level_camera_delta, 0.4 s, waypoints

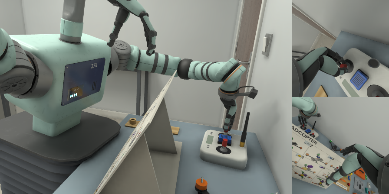R -32 45 477, -8 100 4, 90 8 -43, 81, tips 13 -10 103, 18 89 104, 3 90 105. L 297 331 685, -18 94 -29, -49 -34 -81, 11, tips 13 -25 105, 20 -48 106, 4 -49 105. Base. Camera 402, 1 32 95, 100 -4 0

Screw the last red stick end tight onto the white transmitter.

R500500500500500500500 L499500500499444499511t500503500i500491499m500493500 B500500500
